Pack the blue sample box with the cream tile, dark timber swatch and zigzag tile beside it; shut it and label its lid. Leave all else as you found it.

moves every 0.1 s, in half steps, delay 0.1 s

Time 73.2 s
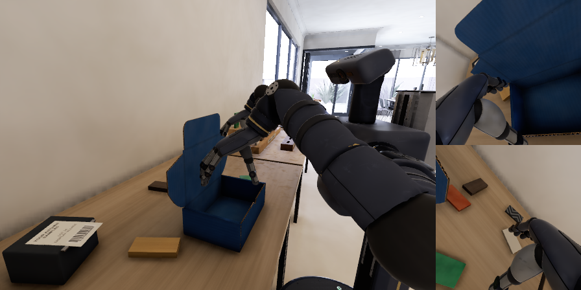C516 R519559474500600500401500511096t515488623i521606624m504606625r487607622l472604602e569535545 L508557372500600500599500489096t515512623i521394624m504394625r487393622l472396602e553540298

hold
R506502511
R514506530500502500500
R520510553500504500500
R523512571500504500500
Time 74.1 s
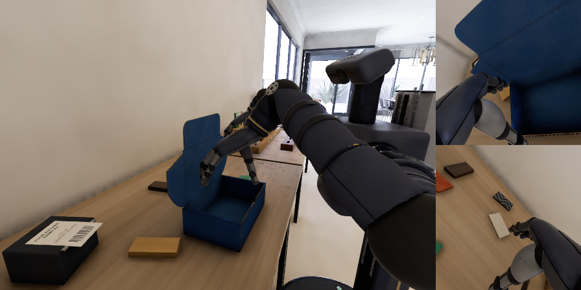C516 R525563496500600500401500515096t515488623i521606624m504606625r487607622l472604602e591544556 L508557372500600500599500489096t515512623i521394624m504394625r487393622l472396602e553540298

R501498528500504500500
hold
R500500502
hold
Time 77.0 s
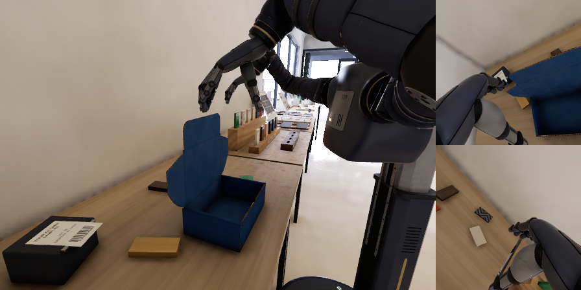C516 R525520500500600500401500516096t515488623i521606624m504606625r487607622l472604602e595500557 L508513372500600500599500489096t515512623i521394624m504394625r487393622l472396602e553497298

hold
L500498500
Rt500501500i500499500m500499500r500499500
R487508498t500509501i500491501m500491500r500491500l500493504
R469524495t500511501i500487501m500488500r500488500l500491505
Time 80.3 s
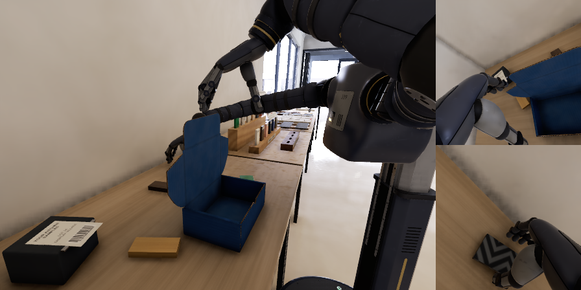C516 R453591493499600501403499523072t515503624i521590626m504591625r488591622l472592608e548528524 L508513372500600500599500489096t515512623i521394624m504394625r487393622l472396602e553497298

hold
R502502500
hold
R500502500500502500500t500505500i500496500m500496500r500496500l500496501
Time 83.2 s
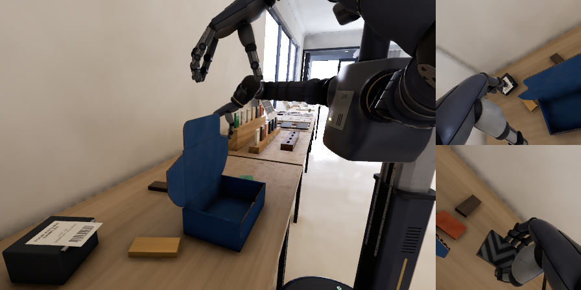C516 R508552460498600501403498523050t514513624i521578625m504578626r487576621l472574610e552509533 L506497365500600500598500478096t515512623i521394624m504394625r487393622l472396602e556494297

R593544455
R585548444e461526454
R573546432e447504430
R550540416e434470404
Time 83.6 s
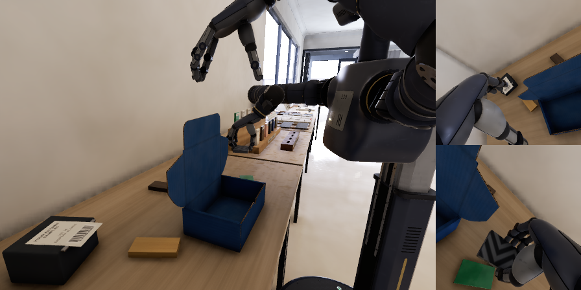C516 R526562449498600501403498523050t514513624i521578625m504578626r487576621l472574610e545513523 L506497365500600500597500478096t515512623i521394624m504394625r487393622l472396602e556493297

R525532402e434450382
R497518395e445442378
R477506394e461464387
R464500399e474490401
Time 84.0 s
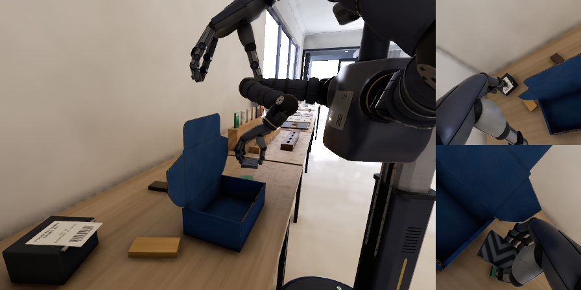C516 R527567427499600501403498523050t514513624i521578625m504578626r487576621l472574610e533504498 L506498364500600500598500478096t515512623i521394624m504394625r487393622l472396602e556493297

R454496403e482500414
R450494403498498500500t502524496i499487498r500499500e489502417
R450494401e493524416
R450494401e496544419
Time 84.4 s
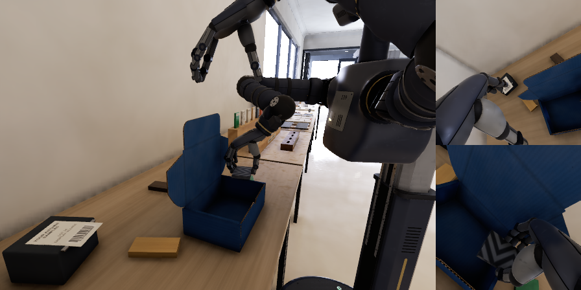C516 R517566406499600501402499522050t514513624i521578625m504578626r487576621l472574610e530506479 L506497365500600500598500478096t515512623i521394624m504394625r487393622l472396602e556494297

R453498411e502540422
R466506437
R479512463
R491512485
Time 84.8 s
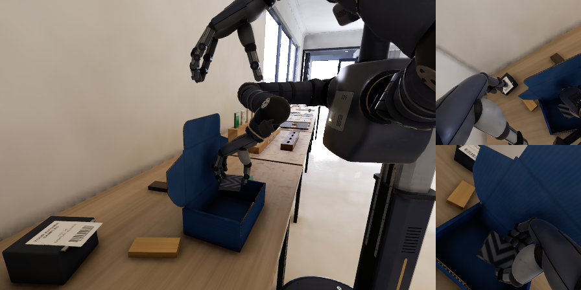C516 R510567391500600501402499522050t514513624i521578625m504578626r487575621l472574610e531511466 L506497364500600500598500478096t515512623i521394624m504394625r487393622l472396602e556494297

hold
hold
hold
R500518500e502524498
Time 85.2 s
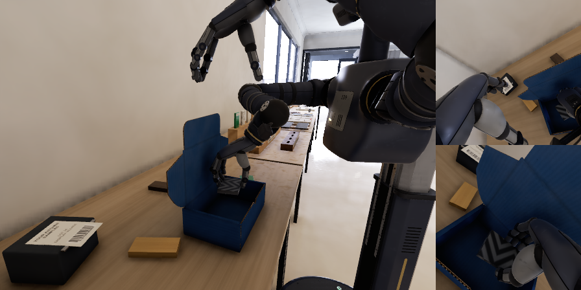C516 R509568390499600501402499522050t514513624i521578625m504578626r487575621l472574610e531512465 L506497365500600500598500478096t515512623i521394624m504394625r487393622l472396602e556494297

R500542500e504552499
R500564500e509574503
R500574502e514588501
R502572502e520590500
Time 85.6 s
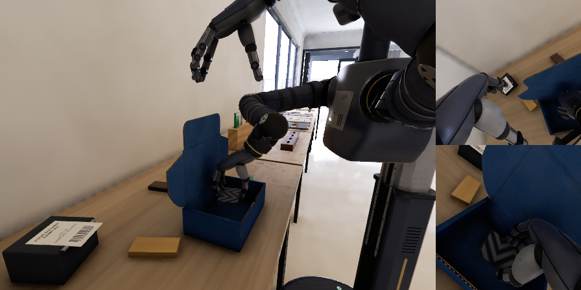C516 R509580390499600501402499522050t514513624i521578625m504578626r487575621l472574610e533526466 L506497365500600500598500478096t515512623i521394624m504394625r487393622l472396602e556493297

R502564500e522580500
R500548500e518554499
R500534500e514536499
R500518500m501490497r500500501e508520501
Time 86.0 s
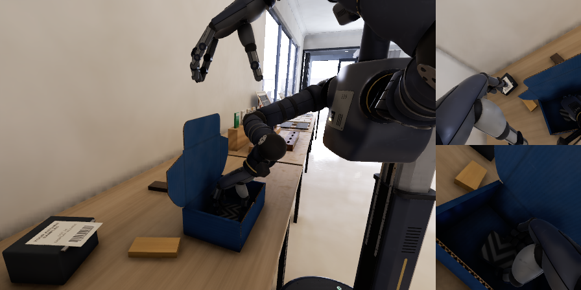C516 R509591390499600501402499522050t514513624i521578625m504578626r487575621l472574610e537539466 L506497365500600500598500478096t515512623i521394624m504394625r487393622l472396602e556493297

hold
hold
hold
R500504502t501512499i500493500m500495499
Rt501500500i499500500m499500500r500500499
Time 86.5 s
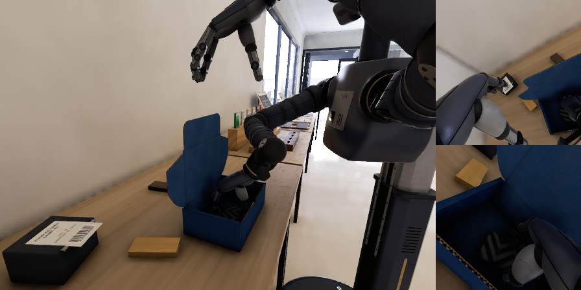C516 R509592390499600501402499522050t514513624i521578625m504578625r487576621l472574610e537540465 L506497365500600500598500478096t515512623i521394624m504394625r487393622l472396602e556493297

Rt500499500i500502500m500502500r500502500l500502500
R502496502t500498500i500503500m500503500r500503500l500503500
R502472500t500497500i500504500m500504500r500505501l500505500
R500444500t500493500i500507500m500507500r500510501l500512500
